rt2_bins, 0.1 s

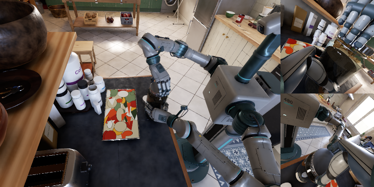R 462 63 239, 0 0 -100, -68 73 0, 89, tips 15 -8 122, 21 97 121, 4 95 123, -12 90 120, -28 91 103. L 465 77 123, 9 -93 -36, -100 -9 -1, 93, tips 14 11 122, 21 -107 118, 4 -103 122, -12 -101 120, -28 -95 102. Camera 562 558 717, 0 -68 -73, -100 -6 6

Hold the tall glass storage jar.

0 128 128 127 127 128 108 52 128 128 128 128 128 128 128 128 128 128 128 128 128 128 128 128 128 128 128 128 128 19 128 128 128 128 128 128 128 128 128 128 128 128 128 128 128
